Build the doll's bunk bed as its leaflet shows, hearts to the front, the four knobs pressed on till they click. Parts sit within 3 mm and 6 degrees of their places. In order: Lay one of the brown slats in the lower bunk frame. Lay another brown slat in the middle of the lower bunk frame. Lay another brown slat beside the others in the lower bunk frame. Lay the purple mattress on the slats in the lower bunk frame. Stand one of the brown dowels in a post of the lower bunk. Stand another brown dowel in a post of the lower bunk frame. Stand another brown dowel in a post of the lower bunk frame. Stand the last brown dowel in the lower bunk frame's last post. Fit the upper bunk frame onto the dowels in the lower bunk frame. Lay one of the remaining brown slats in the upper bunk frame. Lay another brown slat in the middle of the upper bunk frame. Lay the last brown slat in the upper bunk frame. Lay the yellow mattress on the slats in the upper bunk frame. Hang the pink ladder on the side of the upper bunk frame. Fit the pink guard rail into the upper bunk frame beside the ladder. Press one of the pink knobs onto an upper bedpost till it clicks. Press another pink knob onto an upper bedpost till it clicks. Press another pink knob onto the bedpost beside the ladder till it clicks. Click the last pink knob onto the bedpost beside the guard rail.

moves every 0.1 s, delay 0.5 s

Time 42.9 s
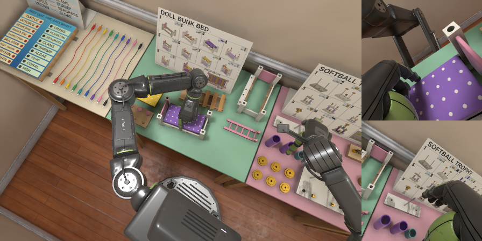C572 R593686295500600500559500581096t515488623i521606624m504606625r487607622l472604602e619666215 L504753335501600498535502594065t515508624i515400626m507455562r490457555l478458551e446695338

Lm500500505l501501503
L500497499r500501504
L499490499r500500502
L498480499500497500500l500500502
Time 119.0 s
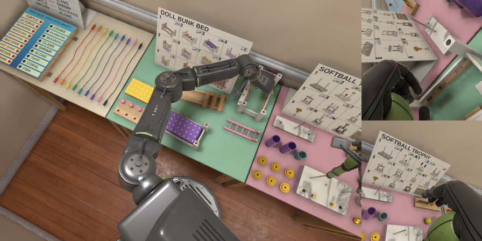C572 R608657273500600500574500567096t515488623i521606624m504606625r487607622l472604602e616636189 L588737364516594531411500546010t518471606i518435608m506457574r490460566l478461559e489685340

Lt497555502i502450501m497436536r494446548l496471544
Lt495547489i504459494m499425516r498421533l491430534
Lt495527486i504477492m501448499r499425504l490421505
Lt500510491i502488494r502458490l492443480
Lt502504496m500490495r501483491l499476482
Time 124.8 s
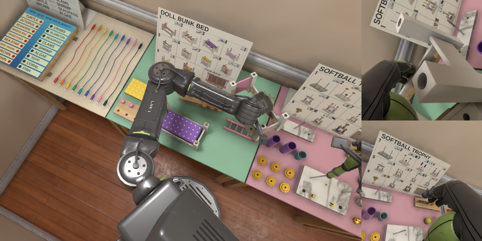C572 R608657273500600500574500567096t515488623i521606624m504606625r487607622l472604602e616636189 L569714324488597522412500452096t516520619i521386620m505388624r488390620l472397602e487675342

L498504497
L499500499500500501500
hold
L499498499
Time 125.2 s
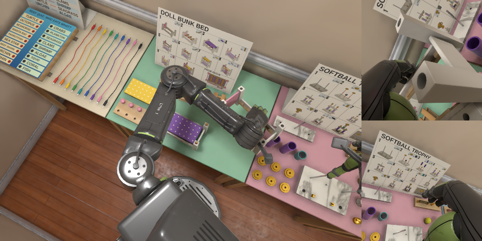C572 R608657273500600500574500567096t515488623i521606624m504606625r487607622l472604602e616636189 L564717314482596520422499438096t516521619i521387620m505388624r488390620l472397602e495677340

Lt496488503r501508502 B498504500
B494513500
B489525500
B484537499
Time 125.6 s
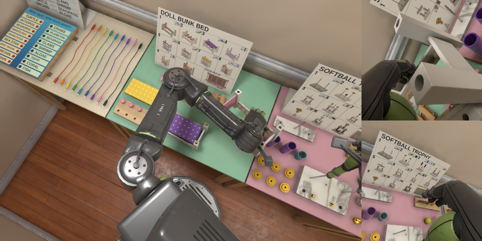C572 R608657273500600500574500567096t515488623i521606624m504606625r487607622l472604602e616636189 L563718313481596520422498437096t515521619i521387620m505388624r488390620l472397602e496678339

Lm498512501r501505502 B480546499
B478552499
B476556500
Lr501505502 B475557499
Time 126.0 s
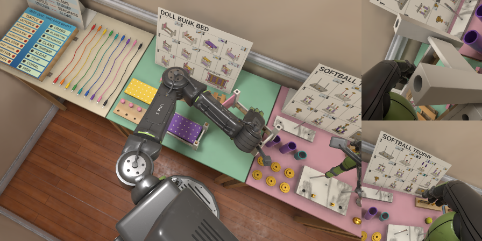C572 R604658275499600500575500567096t515488623i521606624m504606625r487607622l472604602e610636192 L559718315481596520422498437096t516521619i521387620m505388624r488392620l472397602e490678342

B477554499
B479550499
B481543500
Lt497487503i501518506r500503501 B485534500
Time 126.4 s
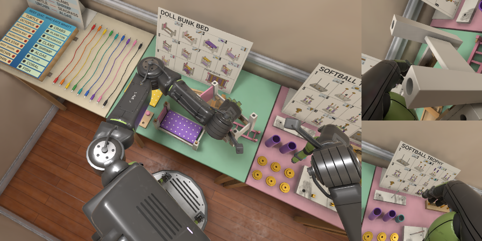C572 R580657286500600500575500567096t515488623i521606624m504606625r487607622l472604602e588636202 L536718326481596520422498437096t515521619i521387620m504388623r488394621l472397602e468678352

B490523500
B496511499
hold
hold
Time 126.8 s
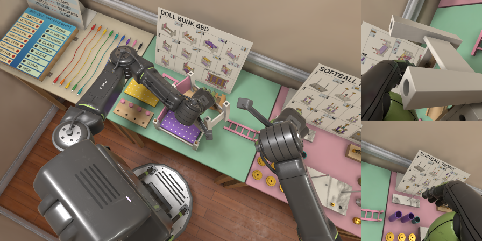C572 R558657297500600500575500566096t515488623i521606624m504606625r487607622l472604602e566636212 L514718337482596520422498437096t515521619i521387620m504389623r488395622l472397602e447678362

hold
hold
hold
Li500520506m498513502r501502501
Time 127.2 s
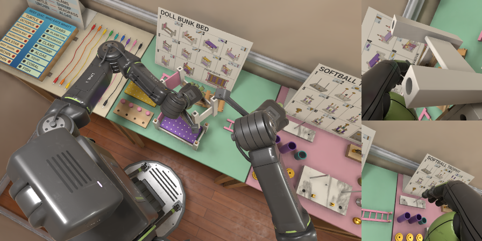C572 R552657299500600500575500566096t515488623i521606624m504606625r487607622l472604602e560637215 L508718340482596520422498438096t516521619i522387620m504388623r488395622l472397602e442678365

hold
hold
hold
L499491499500499500500e502491501
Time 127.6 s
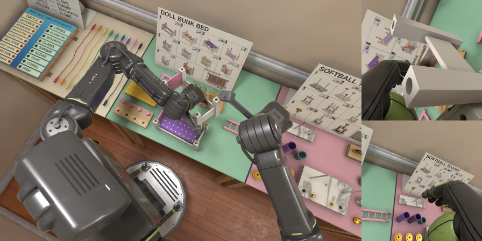C572 R553657299500600500575500566096t515488623i521606624m504606625r487607622l472604602e560636215 L509718339481596520422498437096t516521619i522387620m504388623r488395622l472397602e441678365

L498481499500497500500e506478501
L498472497501494501500e511468500
L498467495501492501500e513462498
Re500500500 L497470492501492501500e512464496
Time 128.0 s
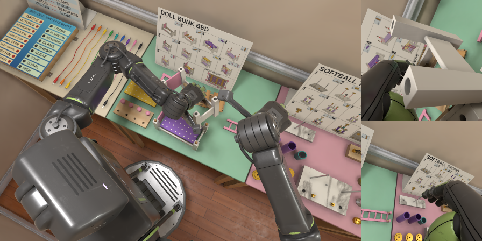C572 R553657299500600500575500566096t515488623i521606624m504606625r487607622l472604602e560636215 L509718339481596520422498437096t516521619i522387620m504388623r488395623l472397602e441678366

L495480490501493501500t498488503i499521506r501502500e510471495
L493494486502493501500e512480494
L490505482502493501500e515487492
L489518480502491501500e519488489
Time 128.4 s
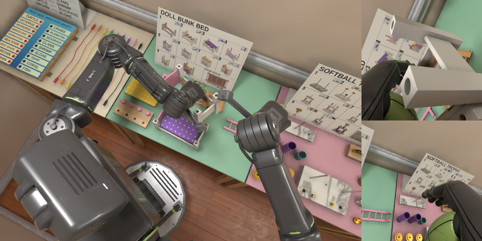C572 R553657299500600500575500566096t515488623i521606624m504606625r487607622l472604602e560636215 L508708338479596519427498431096t516521619i522387620m504388623r488395623l472397602e445665365

L489530478501489502500e523489486
L490533478502489502500e526489483
L490532481502490501500e526489480
L492527487501494501500e519492484
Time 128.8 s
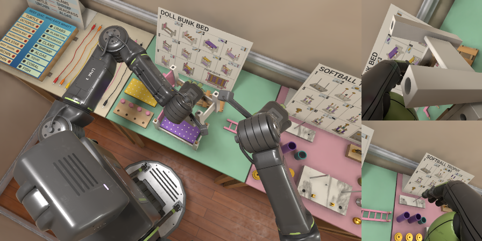C572 R553657299500600500575500566096t515488623i521606624m504606625r487607622l472604602e560636215 L505705332476595519435499424096t516521619i521387620m504389623r488395622l472397602e451656362

L496518494501497500500e511499491
L498508498
hold
L499499500499500500500t496487503i500521506m500514502
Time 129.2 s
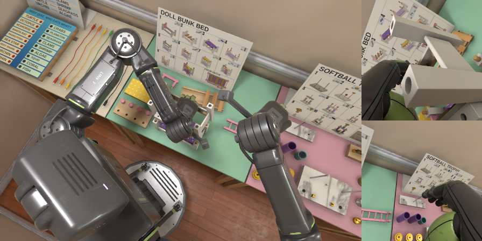C572 R553658299500600500575500566096t515488623i521606624m504606625r487607622l472604602e560636215 L501719324471594517448500414096t517521619i521387620m504389623r488395622l472397602e462651355

hold
hold
L499500500501500502500e503497497
L501502501502501504500e508493491
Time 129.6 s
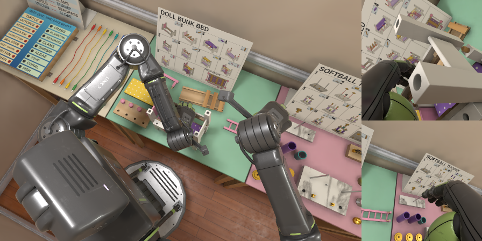C572 R553657299500600500575500566096t515488623i521606624m504606625r487607622l472604602e560636215 L500724322470594518451501413096t517521619i521387620m503389623r488395622l472397602e465651352

L502502501503501505500
L501502501503501505500e509495490
L500503500
L499503500t496487503i499522506
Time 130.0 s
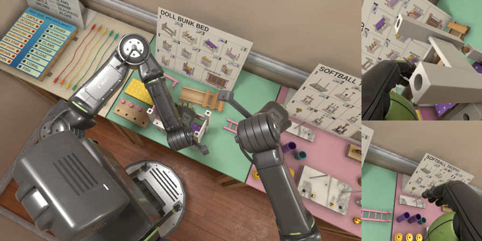C572 R553657299500600500575500566096t515488623i521606624m504606625r487607622l472604602e560636215 L500725322469593518451500413096t516521619i522387620m504389623r488395622l472397602e465651352

L498504500
L498505500
L499505500
L499504500
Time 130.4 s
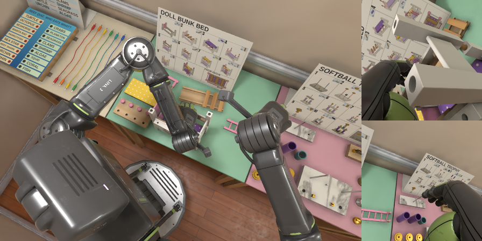C572 R553657299500600500575500566096t515488623i521606624m504606625r487607622l472604602e560636215 L501726323463590522450500414096t516521619i522387620m504389623r488395622l472397602e469648348

L499499500
hold
hold
hold
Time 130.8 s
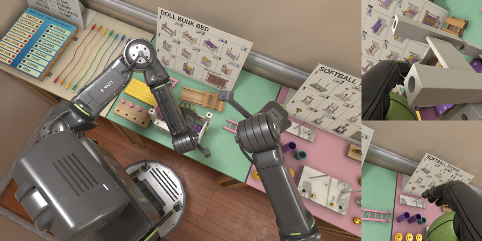C572 R553657299500600500575500566096t515488623i521606624m504606625r487607622l472604602e560636215 L500729323463590522450501414096t515521619i521387620m504389623r488395622l472397602e469650348

hold
hold
hold
hold
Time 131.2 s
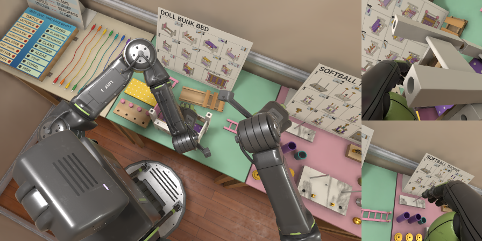C572 R553657299500600500575500566096t515488623i521606624m504606625r487607622l472604602e560636215 L500729323463590522450500414096t515521619i522387620m504389623r488395622l472397602e469650348

hold
L499501499
L499503499
L499504500t498487503i499523506m499515502r500501500
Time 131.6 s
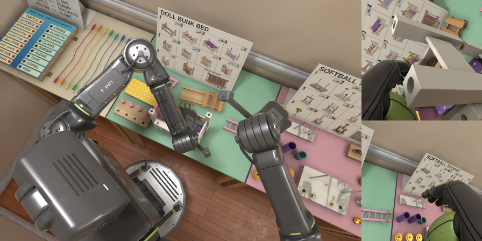C572 R553657299500600500575500566096t515488623i521606624m504606625r487607622l472604602e560636215 L500729323463590522450500414096t516521619i522387620m504389623r488395622l472397602e469650348

L499502500
hold
L498499500
hold
hold
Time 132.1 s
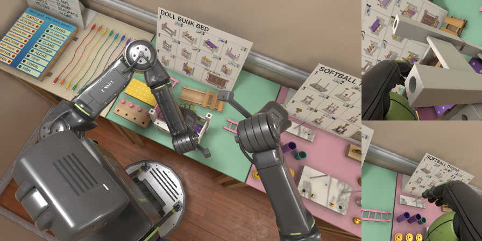C572 R553657299500600500575500566096t515488623i521606624m504606625r487607622l472604602e560636215 L500730323463590522449500414096t516521619i522387620m504389623r488395622l472397602e470651348

hold
L498499501
L497499501
hold
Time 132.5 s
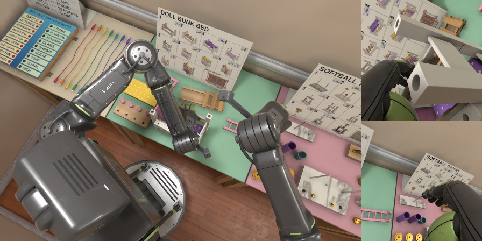C572 R553657299500600500575500566096t515488623i521606624m504606625r487607622l472604602e560636215 L501730323463590522449501414096t516521619i522387620m504389623r488395622l472397602e470651348

hold
hold
hold
L499500500500500500500t500493503i500511504m500507502r501500500
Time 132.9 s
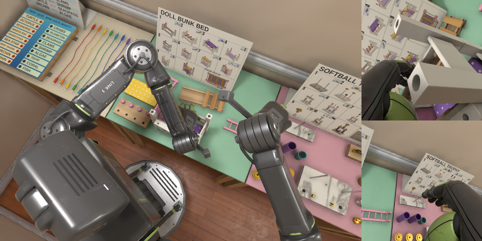C572 R553657299500600500575500566096t515488623i521606624m504606625r487607622l472604602e560636215 L500731323463590522449501414096t516521619i521387620m504389624r488395622l472397602e469651348

Lt499500500i500500501m500500501r500500501
Lt500502499i500498499m500498499r500498500l500498499
Lt503503497i500497497m500496496r500495498l500495497
Lt499507495i500492494m500490492r500487493l500490493
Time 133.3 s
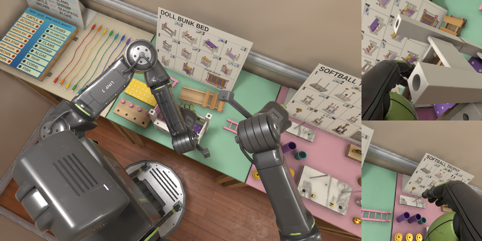C572 R553657299500600500575500566096t515488623i521606624m504606625r487607622l472604602e560636215 L500731323463590522449501414096t516521619i521387620m504389624r488395622l472397602e469651348

Lt498508494i500491493m500490492r500482488l500490493
Lt496504497i499496497m500493495r500488491l500491493
L498499500t498500499m500498498r500494495l500494495
Lt499498501
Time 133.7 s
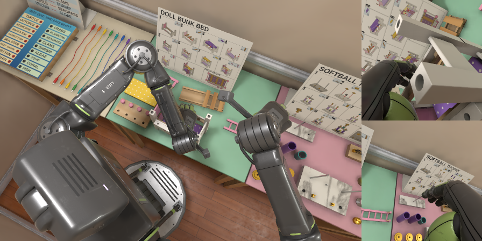C572 R553657299500600500575500566096t515488623i521606624m504606625r487607622l472604602e560636215 L500731323463590523449501414096t518524617i522384619m504386622r488393622l472394601e470652348

hold
hold
L502491498
L506483498499501500500
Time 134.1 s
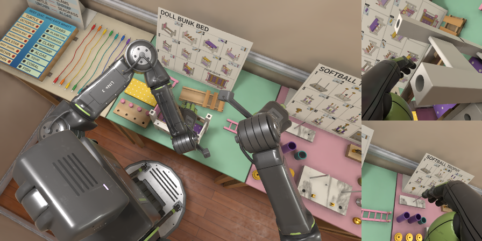C572 R553657299500600500575500566096t515488623i521606624m504606625r487607622l472604602e560636215 L500731323463590522449501414096t515530613i521378614m504377615r488377611l472383592e470652348

L508479503497505499500
L508480511494510499500
L508483521492515498500
L508487527491517498500
L506494524492515498500
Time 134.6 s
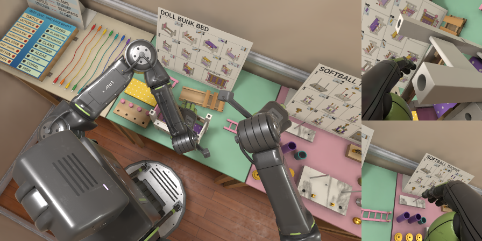C572 R553657299500600500575500566096t515488623i521606624m504606625r487607622l472604602e560636215 L501728322463590522449500414096t515529613i521378614m504377615r488377611l471381591e469650348

L503501517495510498500
L501503508498505499500
hold
hold
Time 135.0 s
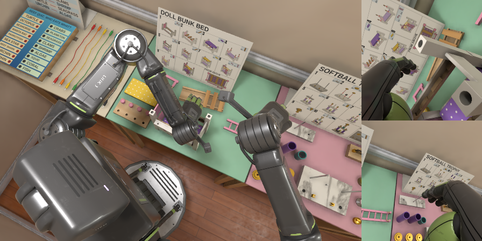C572 R553657298500600500575500566096t515488623i521606624m504606625r487607622l472604602e560636215 L506721329468593520435494424096t515529613i521378614m504377615r488377611l471381591e457644357

hold
hold
hold
Li500501501m500502501
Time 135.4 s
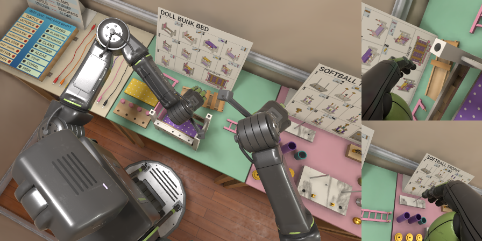C572 R553657299500600500575500566096t515488623i521606624m504606625r487607622l472604602e560636215 L507721335472594517425490434096t515529613i521378614m504377615r488377611l471381591e451645361

Lt500496503i498504504m500515503r500509504l500501501
Lt502491506i496510507m500555495r500544505l501520513
Lt501487508i495514508m501570474r501575481l504557511
Lt499487507i496513506m502556461r502568456l507575483
Lt501492504r502536452l506556457
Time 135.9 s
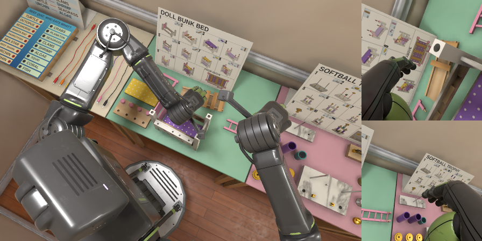C572 R553657299500600500575500566096t515488623i521606624m504606625r487607622l472604602e560636215 L507721335472594517426490434096t515529613i521378614m504377615r488377611l471381591e451645360

Lt500496502r501509476l503522459
Lm501502493l500501482
Lm500501495r500500498l501500497
Lm500501496r500499497l501500498
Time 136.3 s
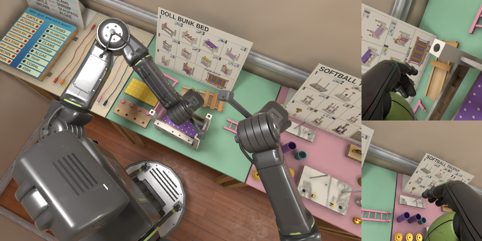C572 R553657299500600500575500566096t515488623i521606624m504606625r487607622l472604602e560636215 L507721335472594517426490434082t515517621i516391623m505448593r489451594l476439601e451645360

L500499501500501500500t499491502i500512502r500500496
L503498507498503500500t499486502i500518502e493496503
L508499515496507499500t500486501i500516501
L513504525494513498500i500512500
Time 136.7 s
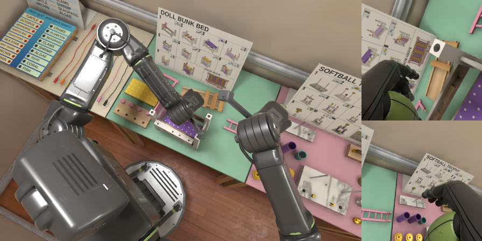C572 R553657299500600500575500566096t515488623i521606624m504606625r487607622l472604602e560636215 L507721335472594517426490434073t516513623i515395624m506456576r490460570l478461562e451645360

L517510532492517497500i500511500
L520513536491521496500i500512500
L520515536491524495500t500498498i500512500
L519518535491525495500t500491500i500511500e483519508
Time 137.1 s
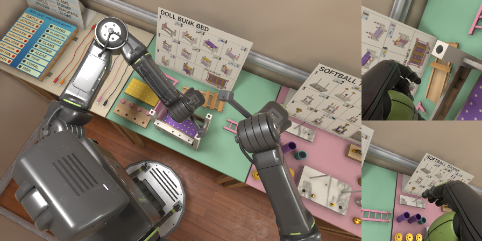C572 R553657299500600500575500566096t515488623i521606624m504606625r487607622l472604602e560636215 L510721338473595516422488438053t515501625i515411626m506456574r490460566l479461560e448644362

L517520532492525494500t500489500i500505500e490518505
L515523528493524494500t500489500i500504500e497524503
L514526524494522494500t500490500
L511530520495521493500t500489500
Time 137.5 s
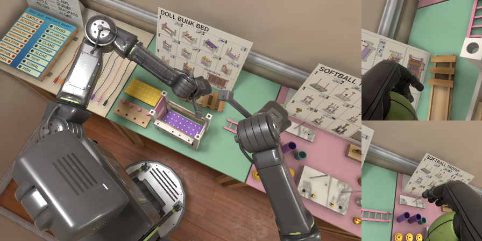C572 R553657299500600500575500566096t515488623i521606624m504606625r487607622l472604602e560636215 L519727353481598511407486467040t515496625i515425626m506456574r490460566l479461560e437652368

L508535515495520493500t500497499i501505499l500500499
L504533509496516495500t500499500i500501500
L501524503498511496500t500496499i500504499
L500512500500506497500t501487498i501510498m500500497r500499498l500500498
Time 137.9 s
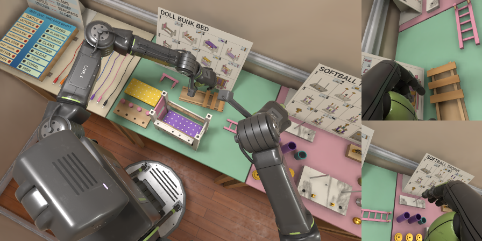C572 R553657299500600500575500566096t515488623i521606624m504606625r487607622l472604602e560636215 L527737365491599505400491503024t515483625i515431626m506457574r490460566l479461560e435662369

L499504499t500499500i500499500m501500500r500500501l500500501
Lt499501501i499495501m500500501r500500501
Lt499504501
Ll501500500
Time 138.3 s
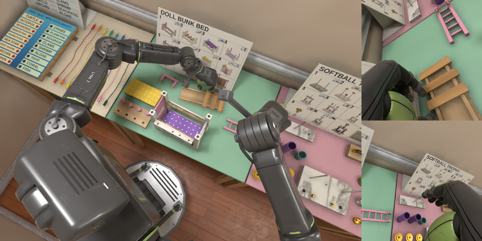C572 R553657299500600500575500566096t515488623i521606624m504606625r487607622l472604602e560636215 L529751370499600500404499527018t515478624i516434625m506456574r490460566l479461559e437678367

hold
L500498499
L501498498
L500498498
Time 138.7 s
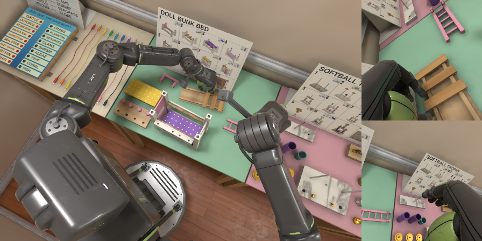C572 R553657299500600500575500566096t515488623i521606624m504606625r487607622l472604602e560636215 L529752370500600500404500529015t515475624i515433625m506456574r490460566l478461560e437679367

hold
hold
L500504495
L500509490
L500516485499501500500
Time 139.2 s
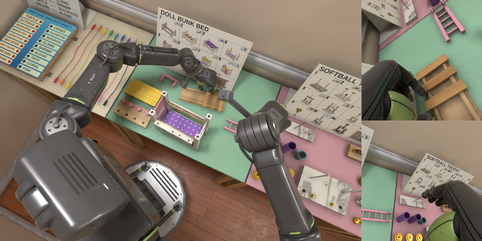C572 R553657299500600500575500566096t515488623i521606624m504606625r487607622l472604602e560636215 L530752370500600500404500528015t515474624i515432626m506456575r490460566l479461560e437679367

L500519485e507508496
L500518490e507507496
L500512496e504508496
L499507498
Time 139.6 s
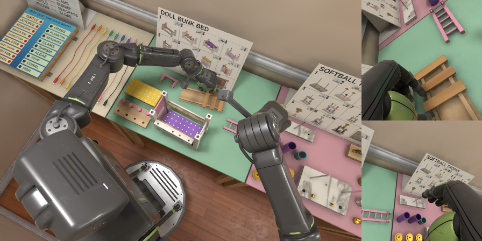C572 R553657299500600500575500566096t515488623i521606624m504606625r487607622l472604602e560636215 L530754368500600500404500529015t515474624i515432626m506456575r490460566l479461560e437680367

hold
hold
Lt500495500i500506500
hold
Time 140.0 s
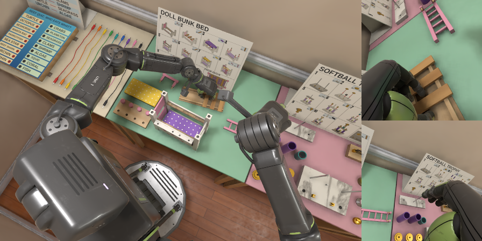C572 R553657299500600500575500566096t515488623i521606624m504606625r487607622l472604602e560636215 L530762364500600499404500529015t515474624i515432626m506456575r490460566l479461560e439683365

Lt500495500i500506500
Lt500496500i501506500
Lt500498500i501504499
Lt500494498i501508497m500500498r500500498l500500499
Lt501489497i502511496m500500497r500500497l500500497
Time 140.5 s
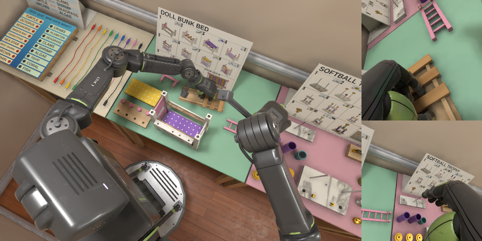C572 R553657299500600500575500566096t515488623i521606624m504606625r487607622l472604602e560636215 L530763364500600499404500529012t515472624i515435626m506456575r490460566l479461560e439684365

Lt501488496m500500497l501500497
Lt501487497i501511497m500500497r500500497
Lm500500497r500500497l501499497
Lt501489497m500500497
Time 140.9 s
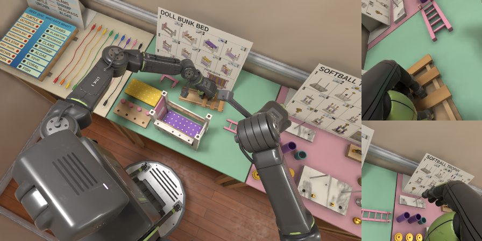C572 R553657299500600500575500566096t515488623i521606624m504606625r487607622l472604602e560636215 L530763364500600499404500529008t515471625i516439626m506456575r490460566l479461560e439684365

Li502512496m500500497r500500497l500500498
Lm500500497r500499497l500500498
L499497499
L499490499m500500497r500499497l500499498
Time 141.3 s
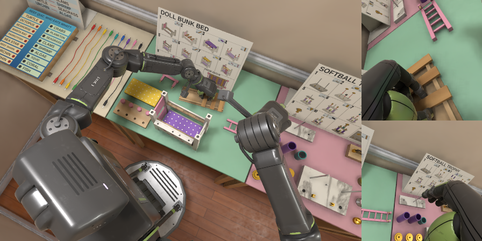C572 R553657299500600500575500566096t515488623i521606624m504606625r487607622l472604602e560636215 L530763364500600499404500529007t515469624i515439626m506456571r490460563l479461556e439684365

L499480499501500500500
L498466497502501502500
L496454496503502503500i502511497m500499498r500499499l500499499
L492449493504503504500e494463507
